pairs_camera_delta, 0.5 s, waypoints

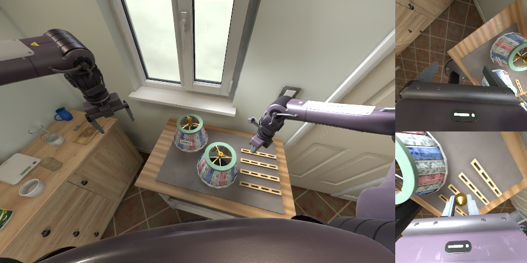R 301 93 693, 0 62 78, 80 -47 37, 27. L -332 -32 546, 0 63 78, 81 -45 37, 110. Base. Camera 806, 0 -62 -78

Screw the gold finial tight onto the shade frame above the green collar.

R: position x=-70 y=-19 z=-44 rotation rx=-0.2 ry=-32.5 rz=-40.7 grip=-27 | L: position x=+0 y=+0 z=+0 | base forward=+0 left=+0 turn_left=+0.0
